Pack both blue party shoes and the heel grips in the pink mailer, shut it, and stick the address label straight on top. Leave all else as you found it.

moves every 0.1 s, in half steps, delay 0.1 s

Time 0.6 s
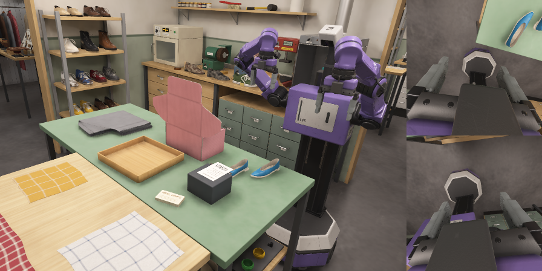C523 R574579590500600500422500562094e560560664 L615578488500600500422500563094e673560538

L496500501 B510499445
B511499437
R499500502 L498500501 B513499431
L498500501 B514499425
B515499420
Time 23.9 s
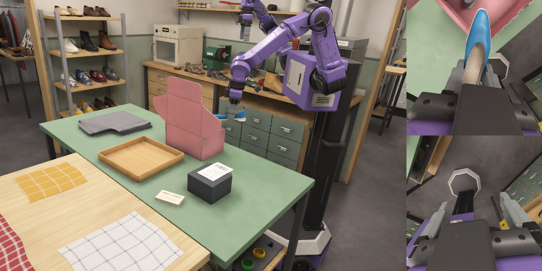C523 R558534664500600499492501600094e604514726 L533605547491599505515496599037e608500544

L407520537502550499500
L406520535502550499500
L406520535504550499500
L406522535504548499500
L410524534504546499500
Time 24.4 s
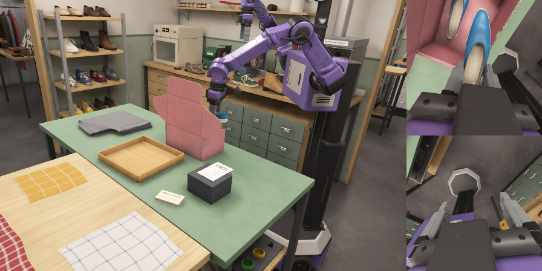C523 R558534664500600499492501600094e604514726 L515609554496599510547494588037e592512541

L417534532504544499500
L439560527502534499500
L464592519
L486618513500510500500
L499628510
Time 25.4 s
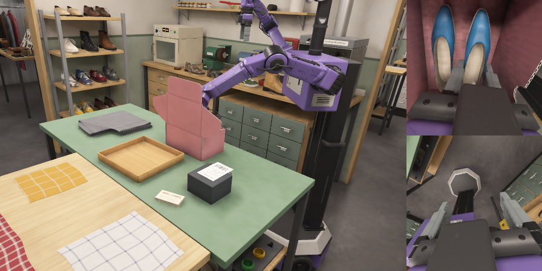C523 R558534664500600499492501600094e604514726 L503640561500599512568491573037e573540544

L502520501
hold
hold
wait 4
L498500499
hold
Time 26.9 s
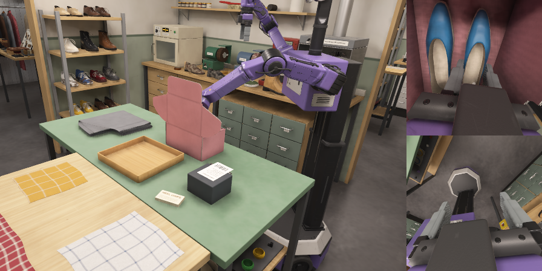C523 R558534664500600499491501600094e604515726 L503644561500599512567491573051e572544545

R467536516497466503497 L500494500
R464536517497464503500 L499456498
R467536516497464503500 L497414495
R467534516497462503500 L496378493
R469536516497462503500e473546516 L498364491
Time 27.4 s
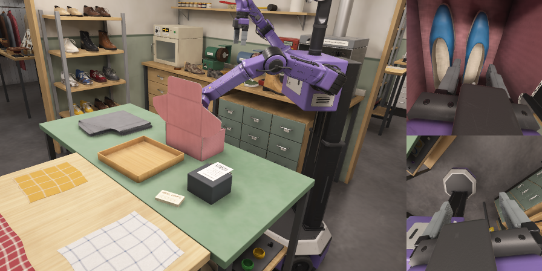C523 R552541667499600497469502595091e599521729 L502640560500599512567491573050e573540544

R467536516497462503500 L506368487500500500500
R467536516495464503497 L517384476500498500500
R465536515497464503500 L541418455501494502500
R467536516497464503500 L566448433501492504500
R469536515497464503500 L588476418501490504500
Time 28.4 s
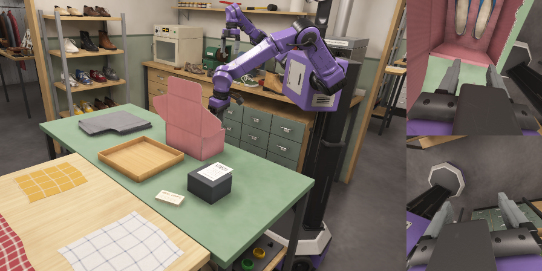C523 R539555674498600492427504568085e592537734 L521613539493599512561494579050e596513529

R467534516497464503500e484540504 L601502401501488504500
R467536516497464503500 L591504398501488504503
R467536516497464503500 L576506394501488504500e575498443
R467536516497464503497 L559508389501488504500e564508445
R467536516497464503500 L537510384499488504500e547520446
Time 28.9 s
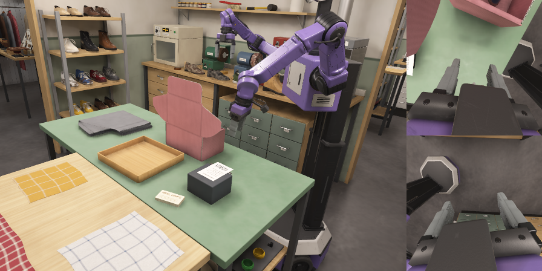C523 R533562677498599489412504548085e589544734 L540613520488598512554496584053e613508518

R467536516497464503500 L518512377499488504506e530528450
R467536516495462503500 L497512371499488504500
R467536516495462503500 L480514366499490504504
R466536518497464503500 L468516363499490504500
R467536516497464503497 L462516362498490506504
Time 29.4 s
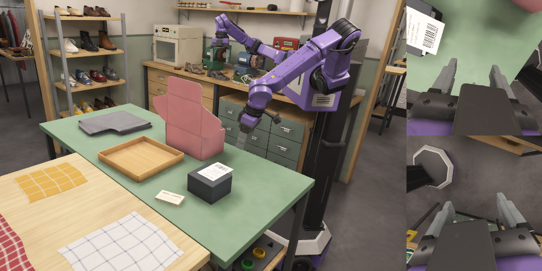C523 R526569680499599486403503525082e587550735 L543615496484598512548498588063e619514507

R467538516497464503500 L460516361498490506500
R467536516497464503500 L459516361498488506505
R467536516497464503500 L456516362498490506500
R469534516497466503500 L458514369498490506500
R478526513497474503500e488524493 L470510403
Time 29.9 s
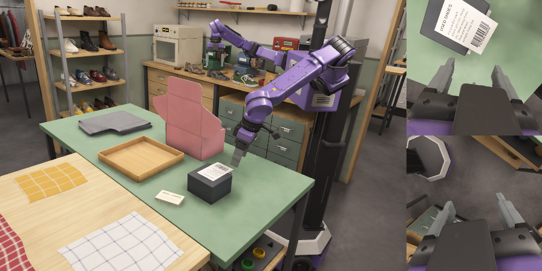C523 R520576683501599483400501500079e584555734 L535618470480597510542499591072e613528499

L484506442499494504500
R497506503
L498498493499498502500
L498498499
hold
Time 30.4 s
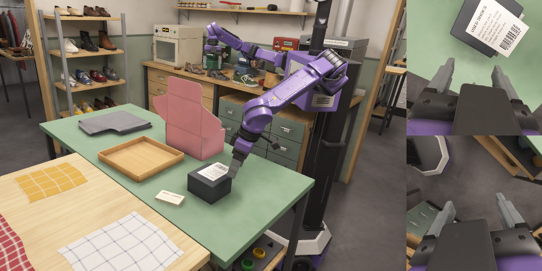C523 R517579685502598482401500489079e583558733 L531619458478597510539500592072e608537497

hold
hold
B508500500
B521500500
B536500500
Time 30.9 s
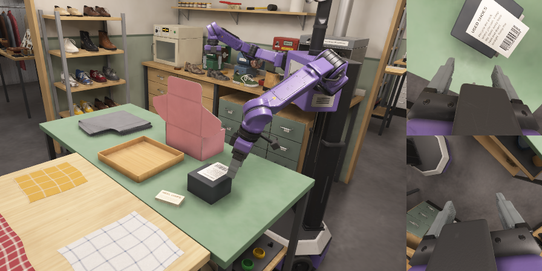C523 R517579685501598482401499489079e582558733 L531619457477597510539500592072e607537497

B548500500
B558500500
B563500500
B563500500
B559500500
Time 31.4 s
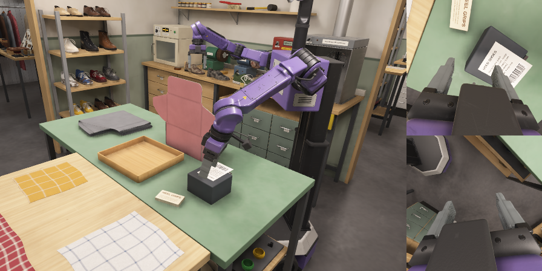C523 R491579683502598482401500489079e557558731 L505620455478597510539500592072e583537495

B552500501
B541500501
B527500500
B512500500
hold
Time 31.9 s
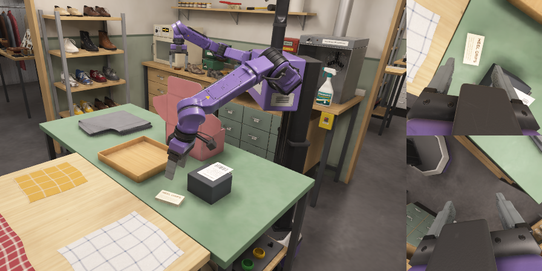C523 R466580680502598482401500489079e533558729 L481620453478597510539500592072e559537493

hold
hold
hold
hold
hold
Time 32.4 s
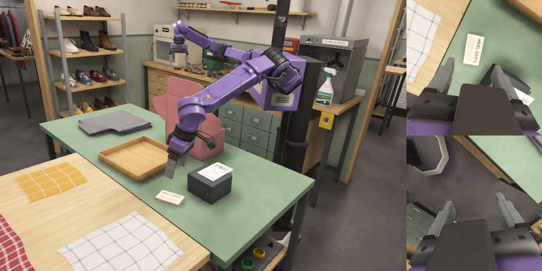C523 R467579680502598482401500489079e533558729 L482619453477597509539500592072e558537493

hold
hold
hold
hold
L489542503
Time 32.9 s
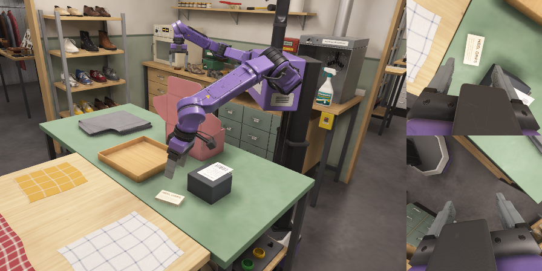C523 R467579680502598482401500489079e533558729 L482619453477597509539500592072e558537493

L481584507
L477616508500502500500
L478622506
L484616504
L493604502
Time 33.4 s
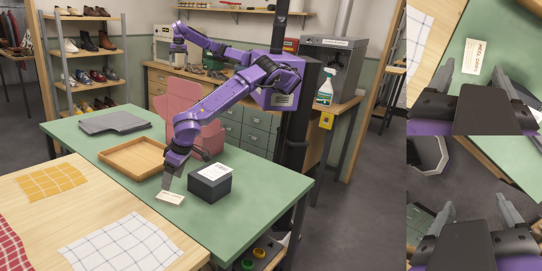C523 R467579680502598482401500489079e533558729 L478633454478597510539500592072e553546493

L499576502
L502548501
L500522500
hold
hold
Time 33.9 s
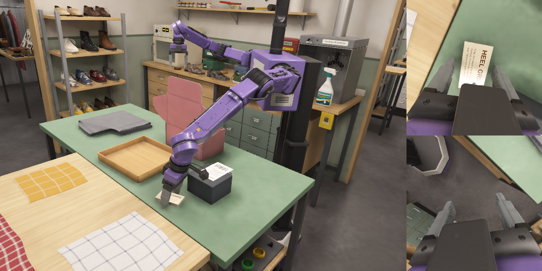C523 R467579680502598482401500489079e533558729 L478648454478597510539500592072e549555494

L500502500500500500460
L500500500500500500460
L500500500500500500460
L500500500500500500490
L500492500500500500490
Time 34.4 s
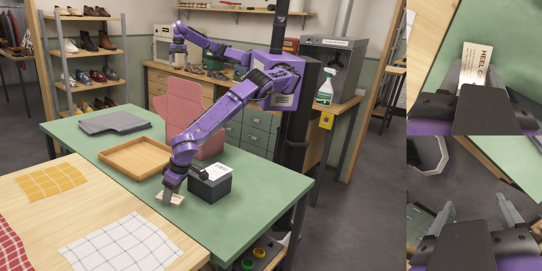C523 R467579680502598482401500489079e533558729 L477648455478597510539500592048e549555494

L500456500500500500490
L502414501500500500490
L507384504
L518376511
L540390521
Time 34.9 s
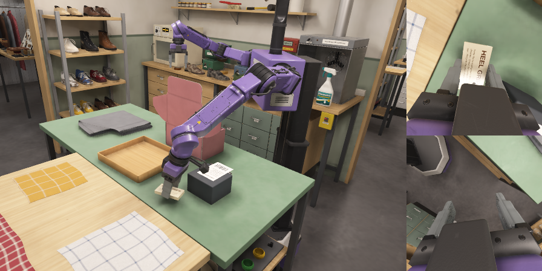C523 R467579680502598482401500489079e533558729 L477639454477597510539500592047e551548494

L564412534
L588436548
L608454560
L621464567
L626470569e594404535
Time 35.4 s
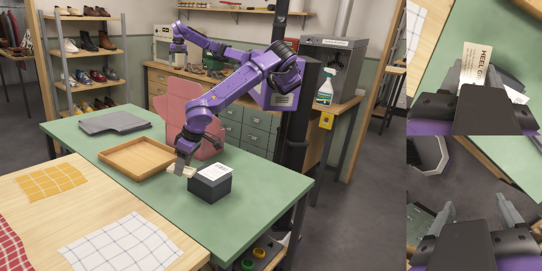C523 R467579680502598482401500489079e533558729 L489622461477597509539501592047e567530493

L628470571e570396562
L623474566e536392588
L593480548e514418578
L557488526e501452552
L525494509
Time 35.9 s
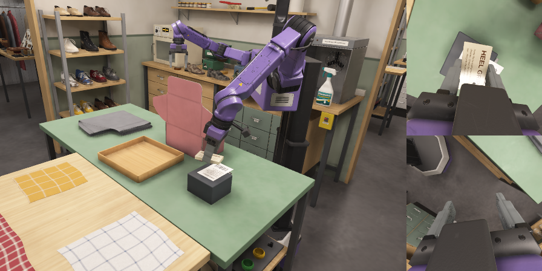C523 R467579680502598482401500489079e533558729 L512616473477597509540501592047e580510504

hold
hold
hold
hold
L499498504 B500500501
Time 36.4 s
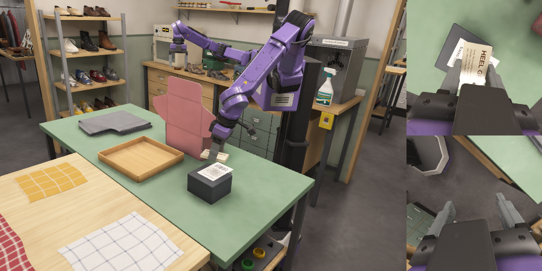C523 R467579680502598482401500489079e533558729 L515615474478597510539500592047e579508507

R499500498 L497500503 B500500502
R497500495 L493500502 B500500504
R496500491500498500500 L493500502500502500500 B499500506
R496500491 L491500504 B499500508
R497500489 L488500507 B499500510
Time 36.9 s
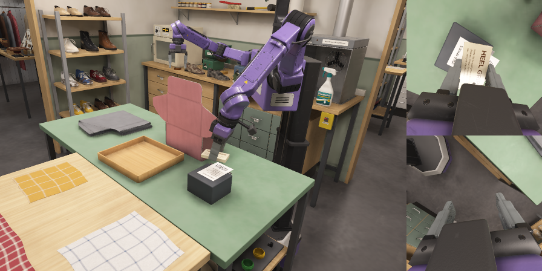C523 R466579679502598482401500488079e531558727 L516615474478597509539500592047e580508507

R497498489500498500500 L483500510500504500500 B499500511
R495500488 L477500510 B499500513
R496500491500498500500 L472500513500506500500 B499500514
R496500491500498500500 L467500516500506500500 B499500516
R496500491500498500500 L464498519500506500500 B498500517
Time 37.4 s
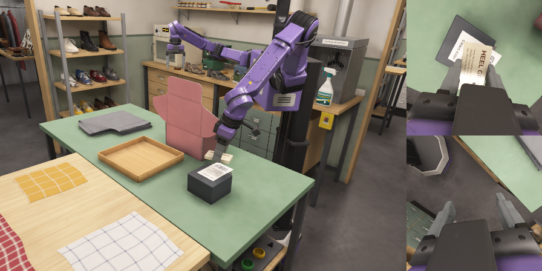C523 R463579671503598482402500482079e526558723 L519615472478597509537500593047e583508506

R496500491500498500500 L459498522499508502500 B498500518
R498500491500498500500 L456500525499508502500 B498500519
R498500493 L452500526499510502500 B498500521
R498500491500498500500 L447500527500510500500 B498500522
R498500491 L445500529500510500500 B498500523
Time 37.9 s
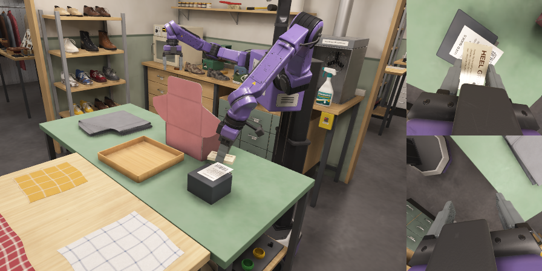C523 R460579660504598483403500474079e519557716 L521615471477597508536500593047e586509505

L440500532500510500500 B498500523
R498500493 L437500533500510500500 B498500524
R499498496500498500500 L435498534500512500500 B498500524
R499500496 L432498536500512500500 B497500525
R499500496 L432500536501512502500 B497500526
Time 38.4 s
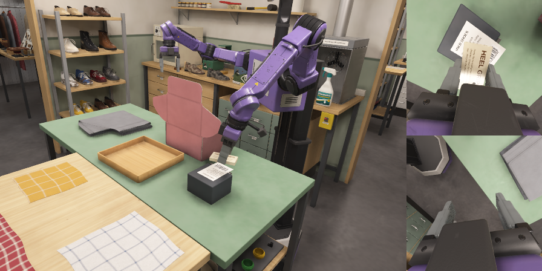C523 R458579646506598483406500466079e511557708 L523615470478597508534500594047e589511504

L430500537501512502500 B498500526
R501498496 L430500537499512502500 B498500526
L426500538500514500500 B497500526
L426500538500514500500 B497500526
L428498539500514500500 B498500526
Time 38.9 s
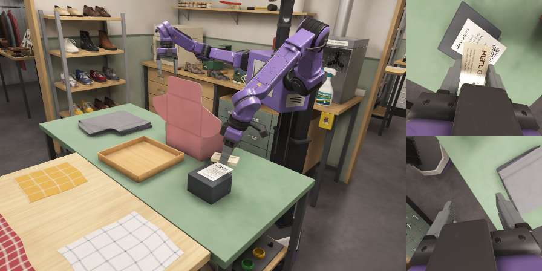C523 R457579632508598484410500456079e504557699 L524616469477597508533500594047e592513504

L428498539499514502500 B498500525
R499500502 L426500538500514500500 B498500525
L425500540500514500500 B498500524
R499500504 L428498539500512500500 B498500524
R501500504 L430500539499512502500 B497500523
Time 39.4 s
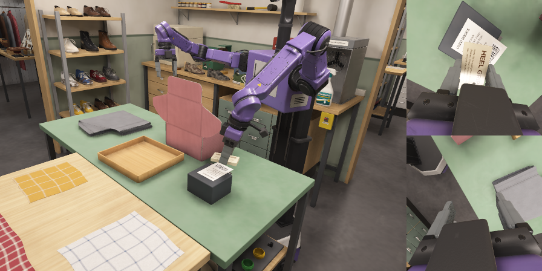C523 R457579619509598485414500448079e498557689 L524615469478597508534500594047e594516505

R500500506 L432500536499512502500 B498500522
R502500507500502500500 L434500536499512502500 B498500520
R500500506 L435498534500512500500 B498500519
R498500506 L437500533500512500500 B498500518
R498500508 L444498533500510500500 B499500518
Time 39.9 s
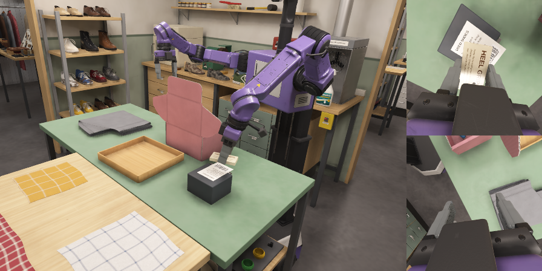C523 R458579609510598486418500442079e494557682 L523615470477597508535500594047e595520507

R500500508 L447500529502510501500 B499500516
R500500508500502500500 L452500526502510501500 B498500514
R500500508 L452500526499510502500 B498500513
R499498510 L458500526499508502500 B499500512
R499498510500502500500 L461498523499506502500 B499500510
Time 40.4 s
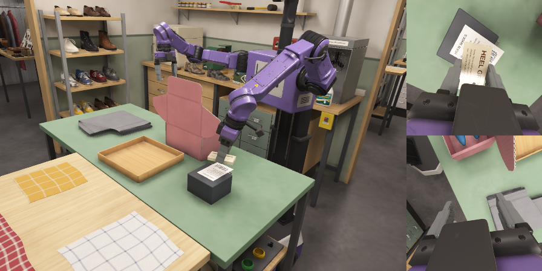C523 R459579602511598486421500439079e491557677 L521616471478597509536499593047e595523508

R499500512 L464500519500506500500 B499500507
R499500512500502500500 L469500516500506500500 B500500506
R499500512 L473498516 B500500505
R499500510500502500500 L480500513500504500500
R499500510 L485500510
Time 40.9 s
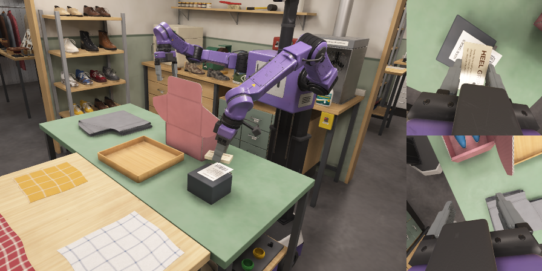C523 R460579600511598486422500437079e490557676 L518615472477597509537500593047e594526509

R499498512500504500500 L487500509500502500500
R499500512 L488498507500502500500
hold
hold
hold
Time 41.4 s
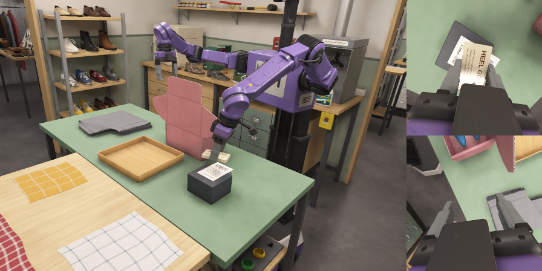C523 R460579602511598486421500439079e491557677 L516615474478597510539500592047e592527510

hold
L507500506
L532496534499506498500
L563492566497512495500
L589488594496516493500
L603486610494518490500
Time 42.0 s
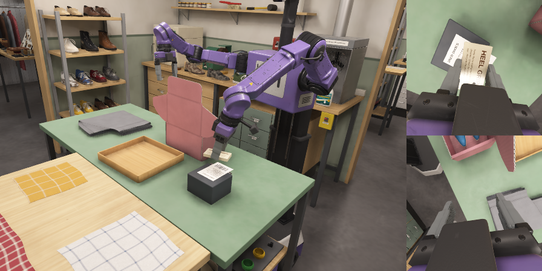C523 R459579602511598486421500439079e491557678 L519615478479597509541500591047e595522511

L606488613494518490500
L604488615495520488500
L590490613495520488500
L572492610497518489500
L543494609496516491500
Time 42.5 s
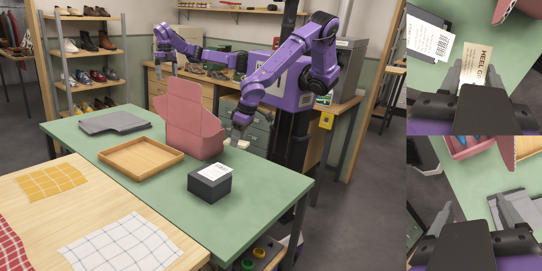C523 R460579602511598486421500439079e491557678 L538613499485599507552502586047e606506521

L513494607496514493500
L477496603496514493500
L446498602498512493500
L419500601498512493500
L401500600499510496500
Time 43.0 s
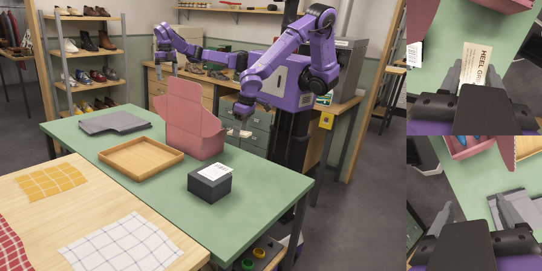C523 R460579602511598486421500439079e491557678 L540612519491599505560501580047e605501533

L391500599499510498500e418530559
L386502600499508498500e416538558
L384502601499508498500e419546547
L382502601499508498500e421558524
L382502599499510498500e424568505
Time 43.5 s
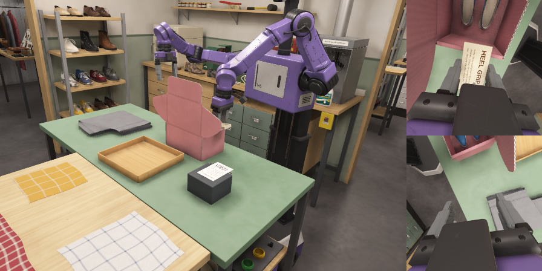C523 R460579602511598486421500439079e491557678 L520612538495600504565500576047e590506544

L384504595497510497500e424580496
L394516586e425588494
L409536571498506499500e429596494
L434572545e437600479
L459604520e450602464
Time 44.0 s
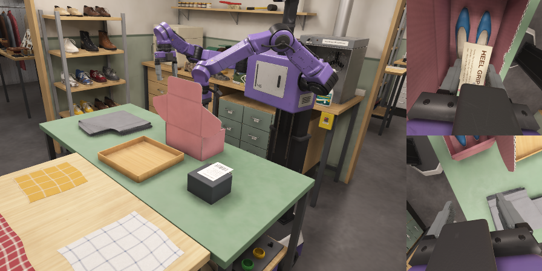C523 R460579602511598486421500439079e491557678 L499614556498600503569499572047e575522545

L481618503499500502500e462596457
L491612494e472584466
L498592493e478564482
L499572496e486546492
L501546498
